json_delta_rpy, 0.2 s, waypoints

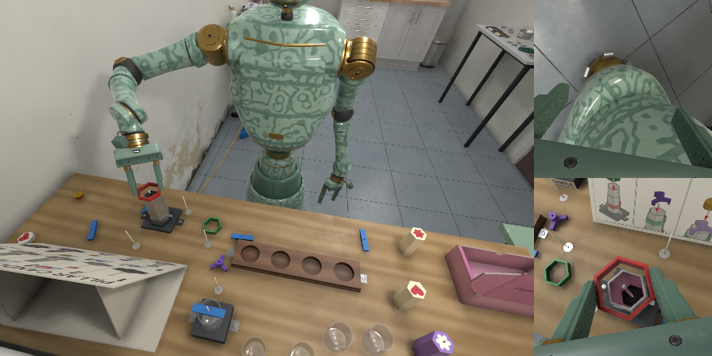R 538 -309 987, 56 31 -77, 49 -87 1, 56. L 39 289 473, 39 -18 -90, 61 -68 40, 110. Base. Camera 932 89 1522, -68 -10 -72, -18 98 3

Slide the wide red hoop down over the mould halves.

{"right": {"position": {"x": 0.4, "y": -0.1, "z": -26.9}, "rotation": {"roll": 0.1, "pitch": 0.0, "yaw": -0.1}, "grip": 0.42}, "left": {"position": {"x": -0.4, "y": -0.2, "z": -0.2}, "rotation": {"roll": -0.1, "pitch": -0.2, "yaw": 0.0}}}
